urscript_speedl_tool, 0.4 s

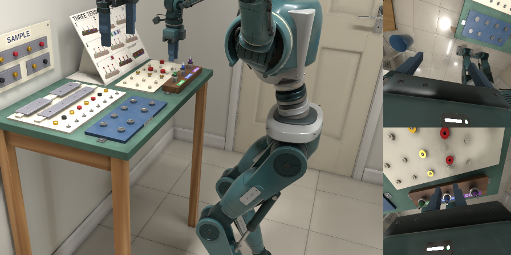R -46 516 1624, 1 100 0, 35 0 94, 28. L -155 261 969, 0 100 0, 32 0 95, 110. Base. Camera 1466, 2 45 89, 100 -5 0

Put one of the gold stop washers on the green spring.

speedl(in_tool([0.060, -0.094, 0.081, 0.00, 0.00, 0.00]), a=5) # right
rq_move(189) # right
speedl(in_tool([0.000, 0.000, 0.000, 0.00, 0.00, 0.00]), a=5) # left
rq_move(0) # left
set_base([0.000, 0.000, 0.000])
